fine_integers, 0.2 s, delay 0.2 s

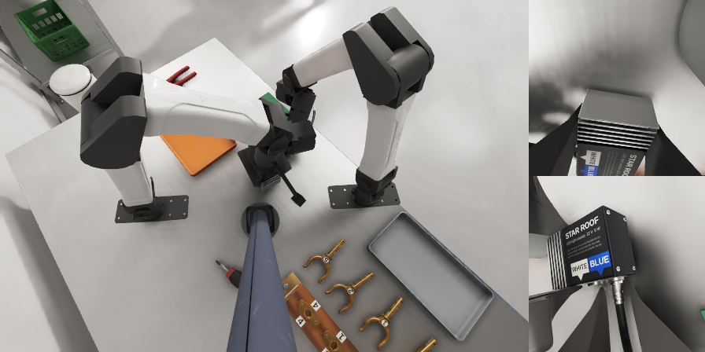R 193 -48 23, -62 30 -73, 78 37 -51, 23. L 117 -32 22, 16 9 -98, -40 92 2, 60. Camera -104 -4 619, 36 -2 -93, -7 -100 0
19320,-4807,2288,-14330,-19139,1775,2274,11669,-3191,2172,-6007,29052,883,5985

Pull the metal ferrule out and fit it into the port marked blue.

19298,-4701,2388,-14304,-19072,1727,2274,11671,-3206,2099,-5988,29058,847,7485
